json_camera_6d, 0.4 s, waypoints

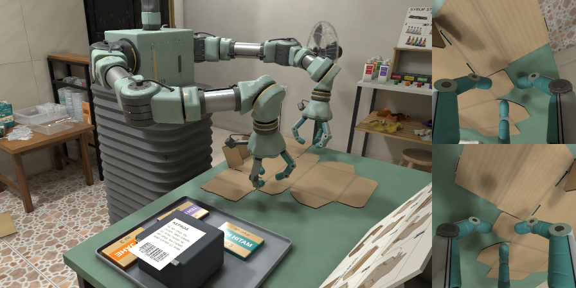R 136 94 885, 10 86 50, 60 -45 66, 41, tips 0 -30 133, 24 14 132, -24 14 132. L 317 4 1107, -12 96 24, 60 -13 79, 45, tips 0 30 133, 26 -15 133, -26 -15 132. Base. Camera 454, 1 -93 -38
{"right": {"position": [0.136, 0.094, 0.885], "rotation": [-0.794, -0.231, 0.562, 0.599, -0.452, 0.661], "gripper": 0.041, "thumb": [0.000, -0.030, 0.133], "index": [0.024, 0.014, 0.132], "middle": [-0.024, 0.014, 0.132]}, "left": {"position": [0.317, 0.004, 1.107], "rotation": [-0.793, -0.237, 0.561, 0.598, -0.129, 0.791], "gripper": 0.045, "thumb": [0.000, 0.030, 0.133], "index": [0.026, -0.015, 0.133], "middle": [-0.026, -0.015, 0.132]}, "base": [0.000, 0.000, 0.000]}

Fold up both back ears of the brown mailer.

{"right": {"position": [0.137, 0.109, 0.891], "rotation": [-0.794, -0.231, 0.562, 0.599, -0.452, 0.661], "gripper": 0.045, "thumb": [0.000, -0.031, 0.133], "index": [0.026, 0.015, 0.133], "middle": [-0.027, 0.015, 0.133]}, "left": {"position": [0.314, 0.022, 1.109], "rotation": [-0.792, -0.237, 0.562, 0.599, -0.128, 0.790], "gripper": 0.045, "thumb": [0.000, 0.031, 0.133], "index": [0.027, -0.015, 0.133], "middle": [-0.027, -0.015, 0.133]}, "base": [0.000, 0.000, 0.000]}
